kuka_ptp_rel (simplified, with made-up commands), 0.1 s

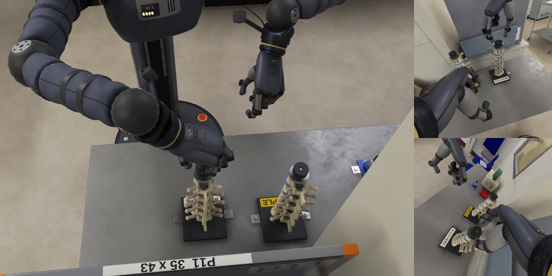R joints 98 19 -79 55 112 -77 -40, 647 -51 274, 0 0 -100, 24 97 0, 42, tips 15 19 124, 24 75 125, 7 76 125, -10 41 65, -21 39 59. L joints 91 56 -79 121 75 -61 68, 500 103 227, -7 -41 -91, -98 18 0, 31, tips 16 -15 108, 16 -79 108, 6 -44 74, -10 -40 66, -21 -39 59. Torso joints 675. Base. Camera 1014 -174 926, -53 19 -82, 33 94 1

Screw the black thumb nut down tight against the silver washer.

R: PTP_REL {A1 0.16, A2 -3.27, A3 1.13, A4 -6.72, A5 0.83, A6 -5.07, A7 -8.95}
R: GRIP(41.5)
L: PTP_REL {A1 -0.03, A2 -0.04, A3 -0.02, A4 -0.03, A5 -0.05, A6 0.01, A7 0.01}
